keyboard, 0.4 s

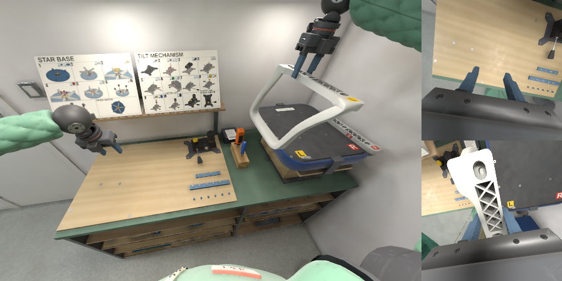R 341 182 552, -8 100 -1, 98 8 17, 46. L -425 447 406, -4 97 25, 99 0 17, 55. Base. Head -6 43. Camera 1528, 0 69 73, 100 0 0

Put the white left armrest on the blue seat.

R> f39 s1 x10
